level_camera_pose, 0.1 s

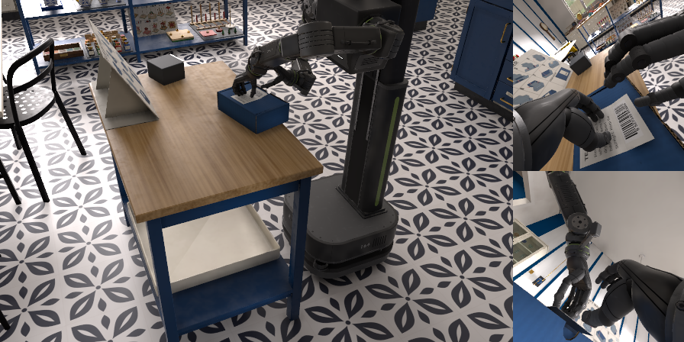R 22 749 1608, -88 23 -41, -21 -97 -10, 49, tips 12 9 104, 18 71 105, 3 70 105, -10 71 102, -23 73 92. L -29 787 1566, 6 100 8, 76 1 -65, 24, tips 13 -21 104, 18 -57 105, 4 -59 103, -11 -61 101, -23 -63 91. Base. Camera 1651, 0 59 81, 100 0 0
R506687652412523459479403490049t500500500i500500500m500500500r500500500l500500500 L493697642506600508576501435024t500500500i500500500m500500500r500500500l500500500 B500500500

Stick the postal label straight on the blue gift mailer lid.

R505688652412524459479403489049t500499500 L493699641507599508576500435026t500500501i500499500m500500502
